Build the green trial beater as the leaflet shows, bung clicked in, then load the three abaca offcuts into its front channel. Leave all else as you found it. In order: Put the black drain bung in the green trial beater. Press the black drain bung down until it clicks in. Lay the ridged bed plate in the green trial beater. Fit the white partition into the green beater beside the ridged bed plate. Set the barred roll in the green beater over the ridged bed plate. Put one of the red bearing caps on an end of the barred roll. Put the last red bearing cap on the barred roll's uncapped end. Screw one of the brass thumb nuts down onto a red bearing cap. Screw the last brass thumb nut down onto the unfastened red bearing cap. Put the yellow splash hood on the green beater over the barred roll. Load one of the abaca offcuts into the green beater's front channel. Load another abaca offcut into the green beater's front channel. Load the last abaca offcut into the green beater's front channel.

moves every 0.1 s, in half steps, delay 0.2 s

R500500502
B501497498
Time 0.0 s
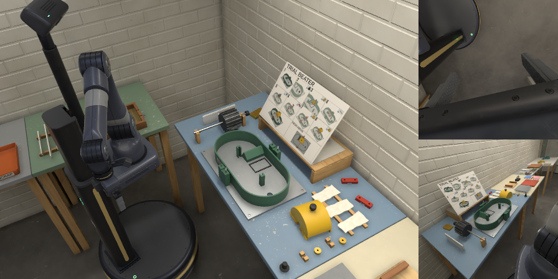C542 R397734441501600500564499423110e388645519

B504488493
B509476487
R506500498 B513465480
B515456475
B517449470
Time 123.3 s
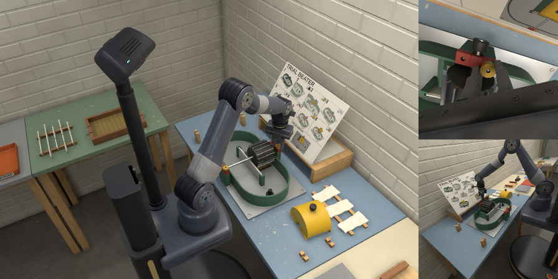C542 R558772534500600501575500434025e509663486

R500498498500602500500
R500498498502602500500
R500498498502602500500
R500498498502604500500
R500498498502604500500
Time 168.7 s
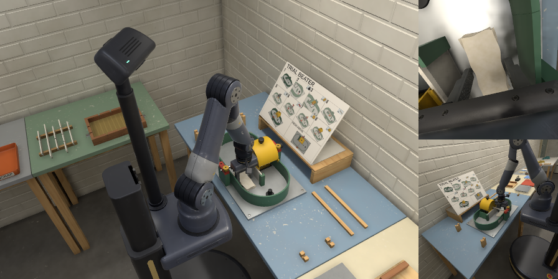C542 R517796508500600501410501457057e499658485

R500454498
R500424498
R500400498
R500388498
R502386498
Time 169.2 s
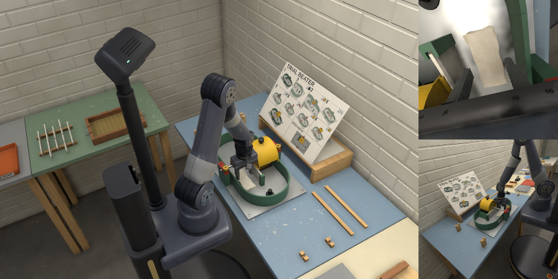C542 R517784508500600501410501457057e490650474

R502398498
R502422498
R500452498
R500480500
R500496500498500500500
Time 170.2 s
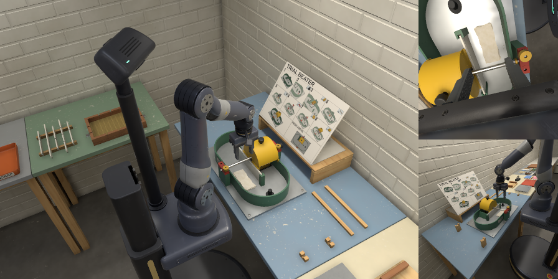C542 R517757508500600500410500457057e477644457

hold
hold
hold
hold
hold
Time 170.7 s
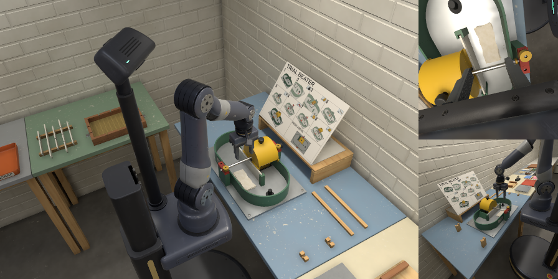C542 R517757508500600500410500457057e477644457

hold
hold
hold
hold
hold
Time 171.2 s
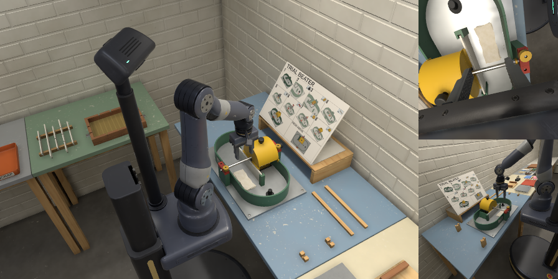C542 R517757508500600500410500457057e477644457

done
